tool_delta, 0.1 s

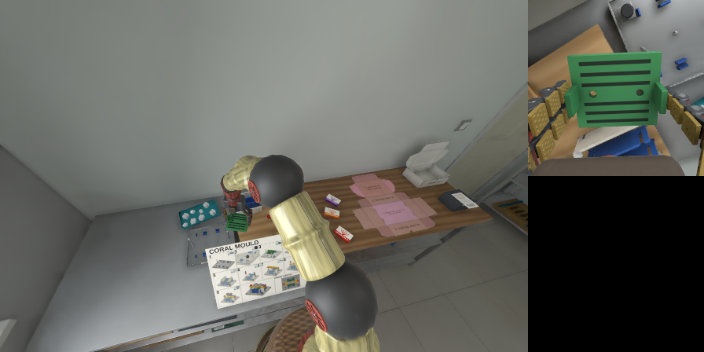R -133 820 523, 1 100 0, -99 1 16, 109. Base. Camera 1834, 0 70 72, 100 0 0

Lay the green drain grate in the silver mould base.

R531558496499500482489 B500500500
